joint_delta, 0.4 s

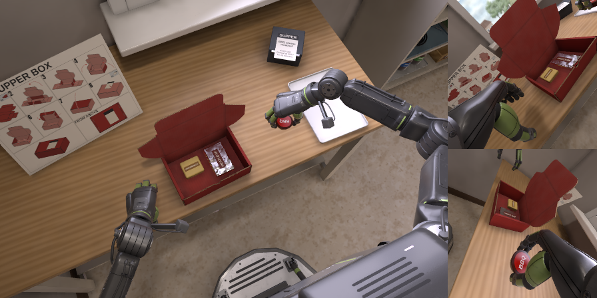R joints 59 51 -68 85 95 -56 -43, 518 -218 894, 0 -1 -100, 41 91 -1, 46, tips 16 10 125, 24 70 125, 6 72 125, -10 43 56, -22 42 51. L joints 18 58 -29 126 40 -66 30, 432 240 918, 6 -1 -100, -95 31 -6, 73, tips 15 -3 124, 21 -90 125, 4 -91 125, -12 -91 122, -27 -91 109. Torso joints 464. Base. Camera 148 166 1885, 34 -17 -92, -42 -91 1

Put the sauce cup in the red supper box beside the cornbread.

R527400463507503461452485t500509499i499495499m500496499r500500500l500500500 L500500500500500500500499t500500499i500501500m500500500r500500500l499499499 B500500500
